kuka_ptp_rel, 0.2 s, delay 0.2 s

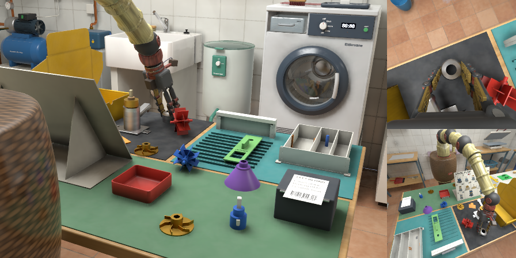R joints 6 83 3 40 -14 37 -144, 929 -132 31, 30 -18 -94, -52 -85 0, 54. Torso joints 367. Base. Camera -450 -507 491, 92 19 -34, 21 -98 2

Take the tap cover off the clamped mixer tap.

PTP_REL {A1 0.03, A2 0.34, A3 -0.28, A4 -0.38, A5 0.32, A6 0.53, A7 -0.55}
GRIP(76.5)
